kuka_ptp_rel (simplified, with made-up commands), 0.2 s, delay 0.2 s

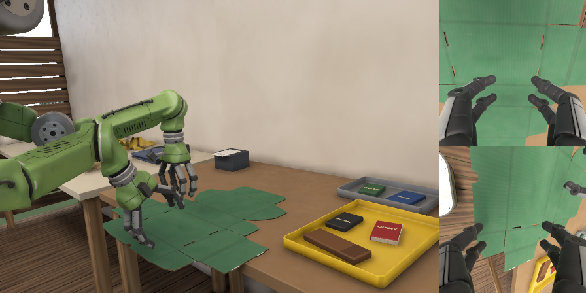R joints -31 -64 65 94 8 -82 49, 376 -92 77, 51 2 -86, 86 12 50, 100, tips 18 -58 147, 18 58 146, -18 58 146, -18 -58 146. L joints -19 2 52 50 47 -130 -24, 522 46 85, 0 1 -100, -1 100 1, 59, tips 18 39 147, 18 -36 147, -18 -37 147, -18 37 147. Torso joints 754. Base. Camera -13 -784 406, 64 75 -20, 75 -66 -7

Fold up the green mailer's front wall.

R: PTP_REL {A1 -0.03, A2 -0.09, A3 -0.14, A4 0.15, A5 -0.16, A6 0.17, A7 0.09}
R: GRIP(99.8)
L: PTP_REL {A1 -0.05, A2 0.02, A3 -0.01, A4 -0.02, A5 -0.02, A6 0.00, A7 0.05}
L: GRIP(56.5)
L: SET_thumb({thumb_x 0.0, thumb_y 4.0, thumb_z 0.9})
L: SET_index({index_x 0.0, index_y -11.3, index_z 2.3})
L: SET_middle({middle_x 0.0, middle_y -11.7, middle_z 2.3})
L: SET_ring({ring_x 0.0, ring_y 11.7, ring_z 2.3})
